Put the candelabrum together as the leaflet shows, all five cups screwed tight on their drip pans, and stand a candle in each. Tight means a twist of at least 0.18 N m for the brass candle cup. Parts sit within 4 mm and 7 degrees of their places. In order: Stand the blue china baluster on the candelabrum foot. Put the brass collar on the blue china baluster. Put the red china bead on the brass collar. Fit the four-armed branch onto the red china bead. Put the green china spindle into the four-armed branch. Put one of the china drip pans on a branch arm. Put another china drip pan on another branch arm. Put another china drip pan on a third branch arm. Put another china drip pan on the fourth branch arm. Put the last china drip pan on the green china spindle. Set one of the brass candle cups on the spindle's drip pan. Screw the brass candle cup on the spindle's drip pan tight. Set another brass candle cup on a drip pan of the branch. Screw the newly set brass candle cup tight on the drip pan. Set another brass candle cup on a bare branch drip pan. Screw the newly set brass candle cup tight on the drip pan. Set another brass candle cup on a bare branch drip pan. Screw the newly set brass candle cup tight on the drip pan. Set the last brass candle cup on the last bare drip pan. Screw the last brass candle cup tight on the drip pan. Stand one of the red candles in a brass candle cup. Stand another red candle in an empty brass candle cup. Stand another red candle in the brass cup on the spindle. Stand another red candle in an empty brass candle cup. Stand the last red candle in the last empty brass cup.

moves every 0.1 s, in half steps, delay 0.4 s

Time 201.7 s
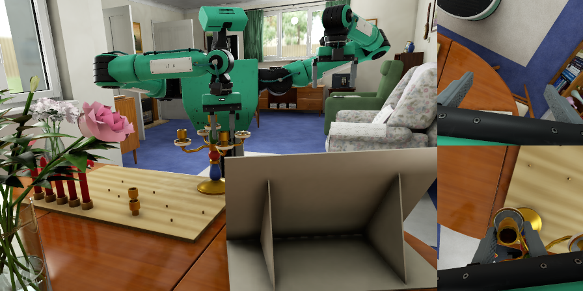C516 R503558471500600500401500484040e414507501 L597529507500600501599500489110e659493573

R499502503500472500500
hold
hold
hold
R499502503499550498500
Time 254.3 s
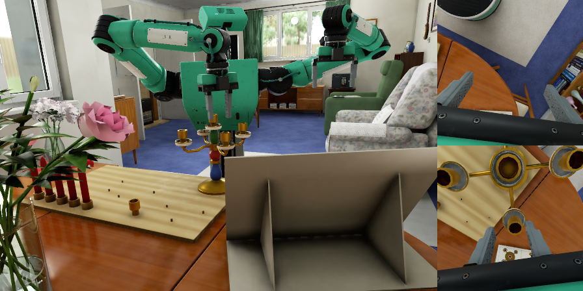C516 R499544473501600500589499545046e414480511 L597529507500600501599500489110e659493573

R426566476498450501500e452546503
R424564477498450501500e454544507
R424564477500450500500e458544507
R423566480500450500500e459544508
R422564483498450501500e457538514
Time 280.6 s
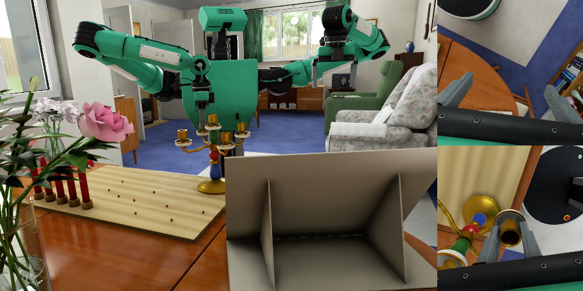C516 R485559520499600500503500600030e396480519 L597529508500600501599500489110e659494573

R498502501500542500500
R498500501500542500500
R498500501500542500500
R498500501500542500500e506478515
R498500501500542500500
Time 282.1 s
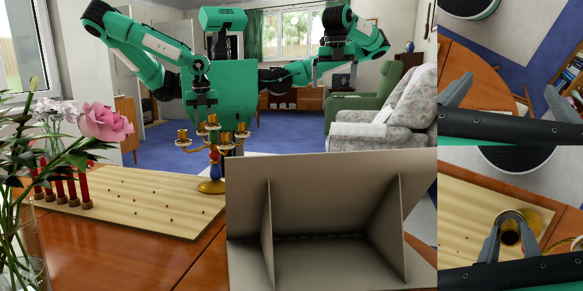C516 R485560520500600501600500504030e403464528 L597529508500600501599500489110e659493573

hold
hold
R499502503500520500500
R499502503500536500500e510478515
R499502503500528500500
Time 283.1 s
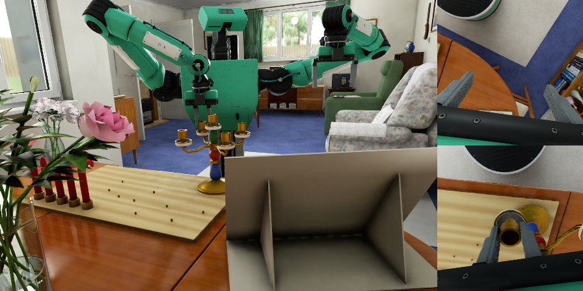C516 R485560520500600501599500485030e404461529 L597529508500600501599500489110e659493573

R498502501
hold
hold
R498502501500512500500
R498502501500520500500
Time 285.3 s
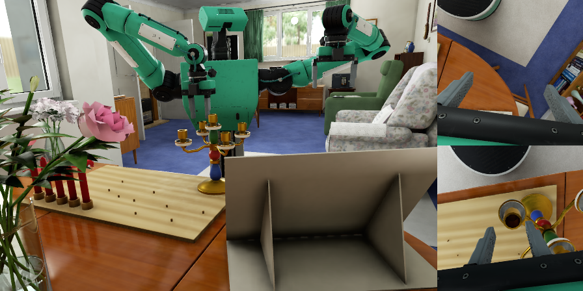C516 R483549518501600500592499461046e401457536 L597529508500600501599501489110e659493573

R408516447499486503500
R411516448498486501500
R411516448498484501500
R410516446498484501500e457538521
R410516446499486503500e465532519
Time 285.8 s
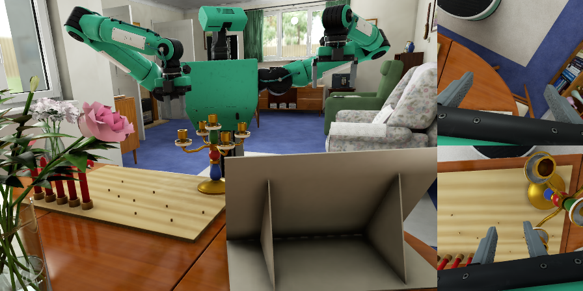C516 R464546507501600501596499471040e381466543 L597529507500600501599501489110e659493573

R412516447499486503500e468532517
R411516448498486501500e472532515
R411516448498486501500
R411514448498486501500e473542505
R412514447498486501500e477548499
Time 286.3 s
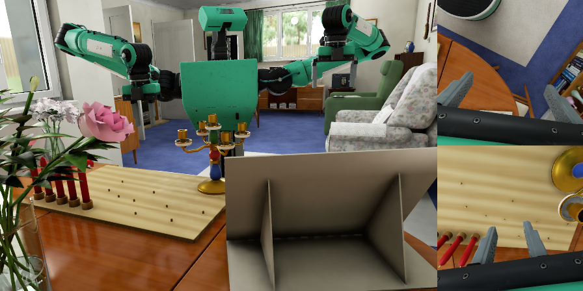C516 R438550491501600501599499486040e368478548 L597529507500600501599500489110e659494573

R412516447501486502500
R412518447499486503500
R416524450498486501500
R422534456498488501500
R444542469498490501500
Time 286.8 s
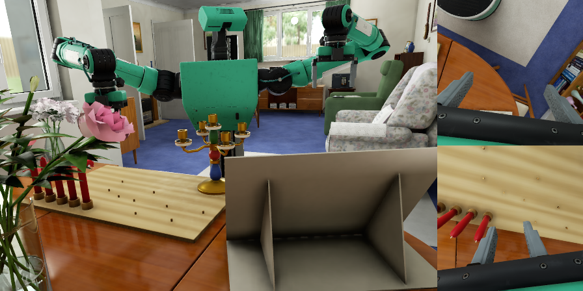C516 R415554476501600500600499499040e360489551 L597529507500600501599500489110e660494573

R469542480e501510490
R489526492
R497510499
hold
hold
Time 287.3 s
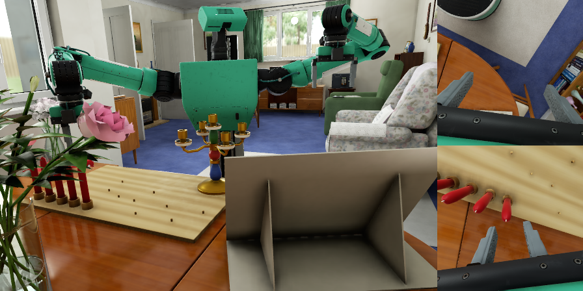C516 R397561465501600501600499509040e357497549 L597528507500600501599500489110e659494573

hold
hold
R501500502
hold
R501500502
R501500502
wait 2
R500518500
R498536501
R496548502501498502500
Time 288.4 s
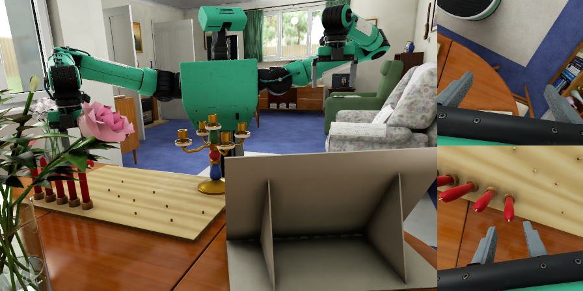C516 R396564464500600500600500510040e358497549 L597529507500600501599500489110e659494573

R497550504
R500548504
R498544505e494530497
R500540504
R498536505
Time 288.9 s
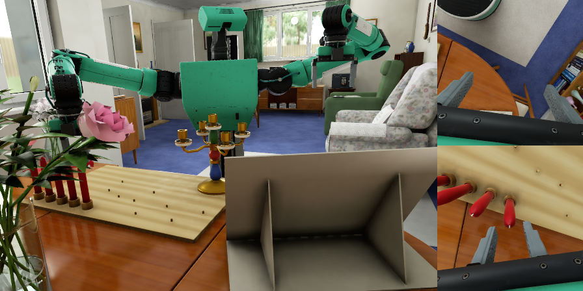C516 R395571464500600501599500511040e357499548 L597529507500600501599500489110e659494573

R499520503
hold
R501500502
hold
R499502503499500498469
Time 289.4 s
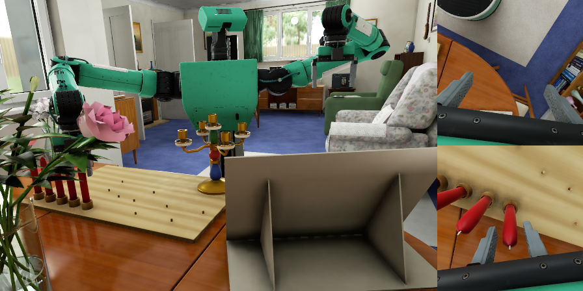C516 R395582465500600501599500511040e356506547 L597528507500600501599500489110e659494574

hold
hold
hold
R500498500
R500478500
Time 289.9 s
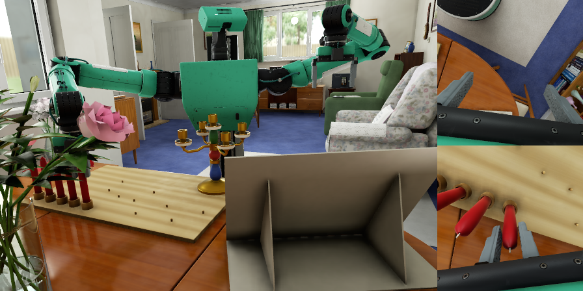C516 R395582465500600500599500511021e356506547 L597529507500600501599500489110e659494573

R504456503
R523442508
R544438515e509468500
R565434519e515460494
R579432523e519460490
R587434526500500500500e524460485
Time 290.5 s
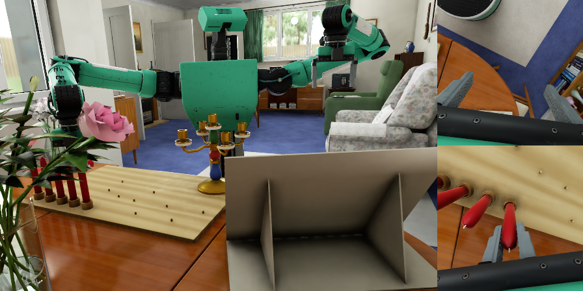C516 R396576465501600500599499511020e356505548 L597528507500600501599500489110e659494573

R587434526e525458484
R587434526e529456482
R585434527e532456480
R585434527e538456477
R587432526e540454478
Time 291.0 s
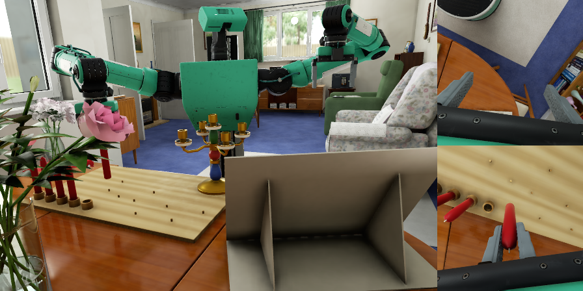C516 R412560470500600500599500511020e360496546 L597529507500600501599500489110e659494573

R587434526e543452479
R585434527e547450482
R585434527e551450481
R585434527e554452482
R587436526e557452483
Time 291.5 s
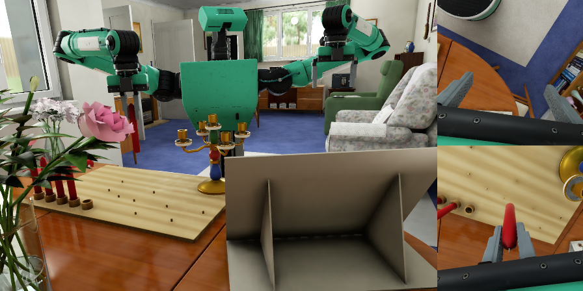C516 R435542476500600500599500511020e368485541 L597529507500600501599500489110e659494573

R588440528e561454483
R591448530e565456481
R596456530499502498500e569458481
R599460531e573460483
R599464531e577462483
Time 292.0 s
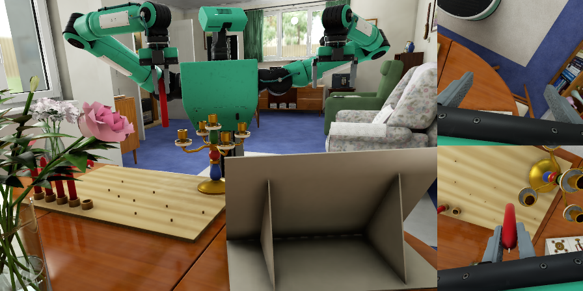C516 R461523484500600500599500510020e382472537 L597529507500600501599500489110e659494573

R601472532e582466483
R601484532e585472484
R599510533e583482480
R596534530e579490478
R593550529e580498475
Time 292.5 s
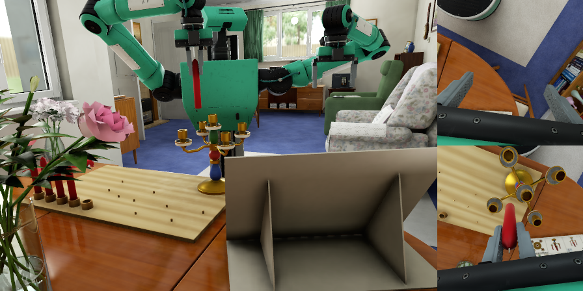C516 R487511491500600499600500509020e400461532 L597529507500600501599500489110e659493573

R585556527e575504475
R563554520e557506479
R536548512e534508484
R513530507e516506491
hold
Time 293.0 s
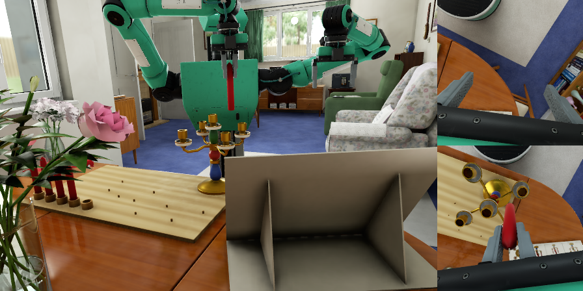C516 R513517499500600500600500510020e422457527 L597529507500600501599500489110e659493573

hold
hold
hold
hold
hold
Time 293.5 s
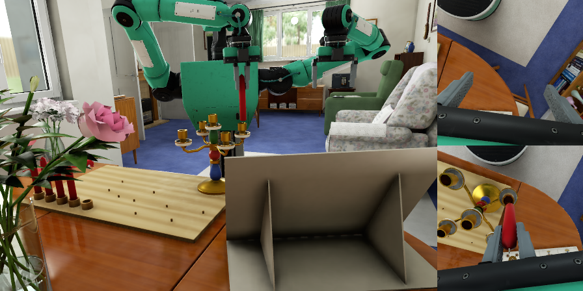C516 R520526501500600500600500510020e430458523 L597529507500600501599500489110e659493573

R495500503
hold
R496502502
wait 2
R498502505
R498502508
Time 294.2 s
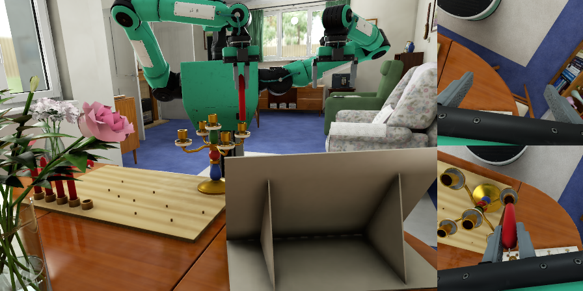C516 R520525501500600500600500510020e429458523 L597529507500600501599500489110e659493573

R498502513501500502500
R498504513
R498506513
R498506513
R497508511
R497510506
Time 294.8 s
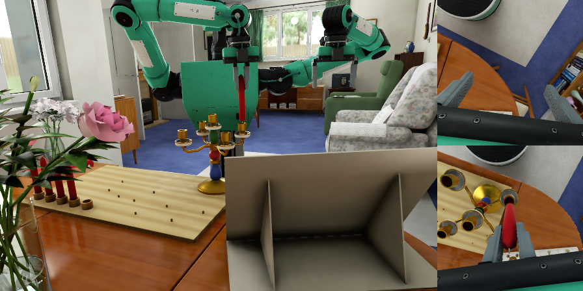C516 R520526502500600500600500509020e430458524 L597529507500600501599500489110e659493573

R497512504
R498512501
R499512503
R499512503
R497514504
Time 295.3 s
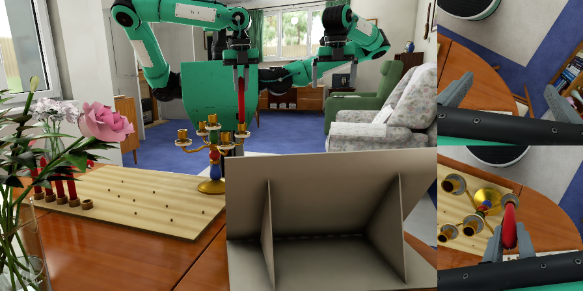C516 R519527504499600500600501510020e429458524 L597529508500600501599500489110e659493573

R496514502
R496512502
R499512503
R499512503e504500500
R499512503e503500501
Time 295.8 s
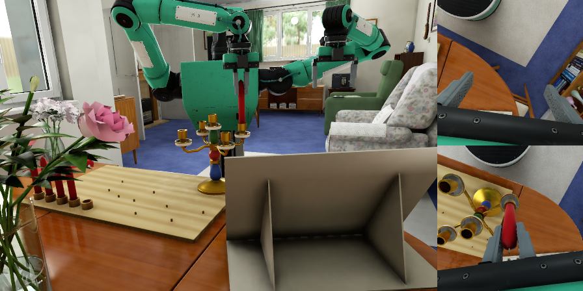C516 R520530504499600500600501510020e430459523 L597529507500600501599500489110e659493573

R499508503e503500501
R497506504
hold
hold
hold
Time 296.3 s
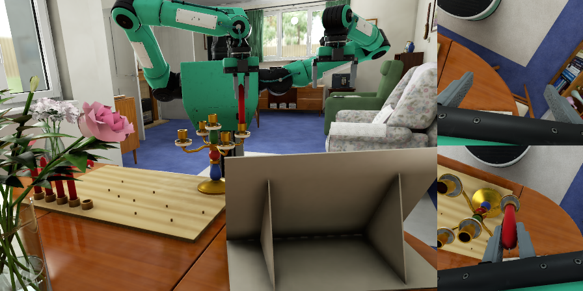C516 R519533504499600500600501510020e430460522 L597529507500600501599500489110e659493573

R498500501502500499520
hold
hold
R497502504
hold
hold
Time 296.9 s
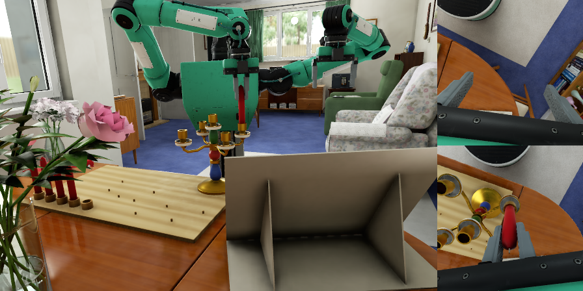C516 R520534504500600500600500510028e430460522 L597529507500600501599500489110e659493573

hold
R496476502
R496448500
R494418501e494474526
R485408501e491470530
R460412494e470478528
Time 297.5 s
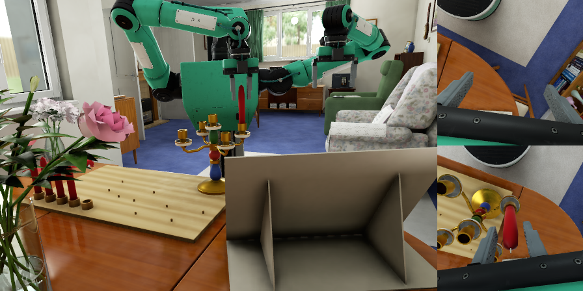C516 R519534504500600501600500510040e430460522 L597529507500600501599500489110e659493573

R433438486e446492522
R412480480e429506516
R401516476e421518509
R399538477e418528508
R400542479e419530510
